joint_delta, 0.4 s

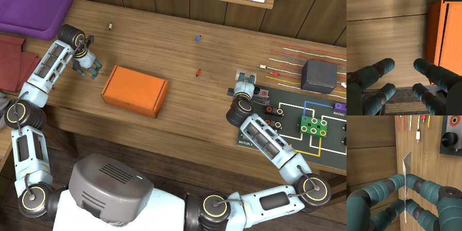R joints 69 79 -75 122 -153 59 73, 580 -356 173, 85 -19 -50, -49 11 -87, 0, tips 19 -5 130, 19 7 130, -19 6 131, -19 -5 130. L joints 88 31 -77 57 -98 98 -81, 607 253 139, 0 0 -100, -28 -96 0, 22, tips 18 19 131, 19 -19 131, -19 -19 131, -19 19 131. Torso joints 615. Base. Camera -21 -170 1181, 40 7 -91, 8 -100 -4

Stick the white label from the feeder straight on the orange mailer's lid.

R509298489537433732581501t500507497i500488494m500488494r500510495 L500501500501500500500499i500500500m500500500r500499500 B500500500
